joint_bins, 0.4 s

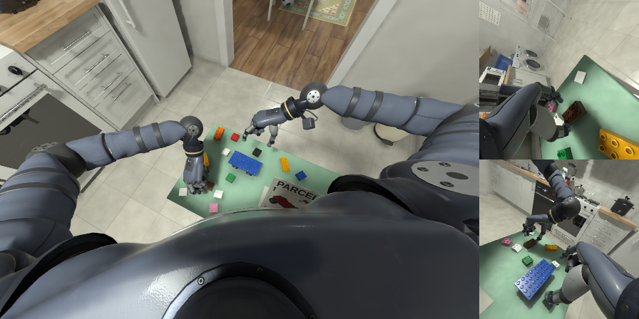R joints 49 66 -72 119 104 -44 -30, 367 -135 152, -23 26 -94, 37 92 16, 52, tips 15 1 124, 15 92 125, 6 44 74, -10 40 66, -21 39 60. L joints 59 28 -94 101 97 -96 -149, 291 89 53, -22 -30 -93, 80 -60 0, 46, tips 15 -16 124, 24 -77 125, 6 -77 125, -10 -40 66, -21 -39 59. Torso joints 707. Base. Head -13 67. Camera 107 -13 654, 38 -8 -92, -22 -98 0

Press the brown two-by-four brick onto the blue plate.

101 106 124 93 141 126 68 137 128 128 128 128 128 128 128 128 128 128 128 128 128 128 128 128 128 128 128 128 128 128 121 128 128 128 128 128 128 128 128 128 128 128 128 128 128 128 128 128 128 128 128 128
